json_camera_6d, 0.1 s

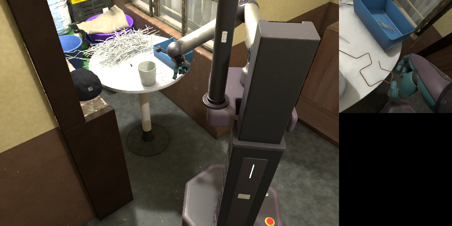R 45 -194 1488, -11 76 64, 48 -53 70, 18, tips 17 23 106, 17 69 107, 7 44 74, -10 40 66, -21 39 60. Camera 1629, -2 -73 -69
{"arm": {"position": [0.045, -0.194, 1.488], "rotation": [-0.870, -0.384, 0.309, 0.481, -0.526, 0.702], "gripper": 0.018, "thumb": [0.017, 0.023, 0.106], "index": [0.017, 0.069, 0.107], "middle": [0.007, 0.044, 0.074], "ring": [-0.010, 0.040, 0.066], "little": [-0.021, 0.039, 0.060]}}

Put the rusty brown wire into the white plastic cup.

{"arm": {"position": [0.051, -0.193, 1.483], "rotation": [-0.765, -0.531, 0.365, 0.603, -0.389, 0.697], "gripper": 0.016, "thumb": [0.017, 0.025, 0.106], "index": [0.017, 0.068, 0.108], "middle": [0.007, 0.044, 0.074], "ring": [-0.010, 0.040, 0.066], "little": [-0.021, 0.039, 0.060]}}
